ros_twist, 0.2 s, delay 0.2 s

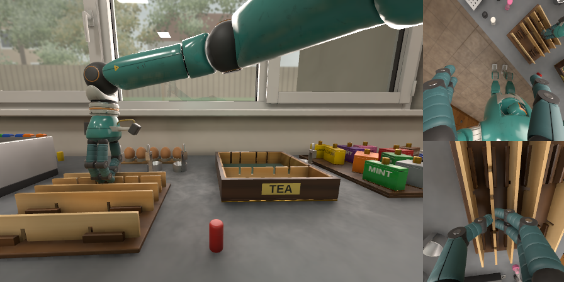R 604 -154 55, -6 6 -100, -72 68 9, 0, tips 0 -8 145, 12 7 146, -12 7 147. L 486 145 415, 0 0 -100, 0 -100 0, 126, tips 0 75 145, 12 -74 147, -12 -74 147. Base. Head -46 9. Camera 165 -67 203, 69 -71 -16, -72 -70 0

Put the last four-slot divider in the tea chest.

right_twist: {linear: {x: -0.003, y: -0.002, z: 0.144}, angular: {x: 0.00, y: 0.00, z: 0.00}}
right_gripper: {position: 0.000}
right_thumb: {thumb_x: 0.000, thumb_y: 0.000, thumb_z: 0.000}
right_index: {index_x: 0.000, index_y: 0.000, index_z: 0.000}
right_middle: {middle_x: 0.000, middle_y: 0.000, middle_z: 0.000}
left_twist: {linear: {x: 0.000, y: 0.000, z: 0.000}, angular: {x: 0.00, y: 0.00, z: 0.00}}
left_gripper: {position: 0.126}
left_thumb: {thumb_x: 0.000, thumb_y: 0.000, thumb_z: 0.000}
left_index: {index_x: 0.000, index_y: 0.000, index_z: 0.000}
left_middle: {middle_x: 0.000, middle_y: 0.000, middle_z: 0.000}
cmd_vel: {linear: {x: 0.000, y: 0.000}, angular: {z: 0.00}}
head: {pan: 0.00, tilt: 0.00}
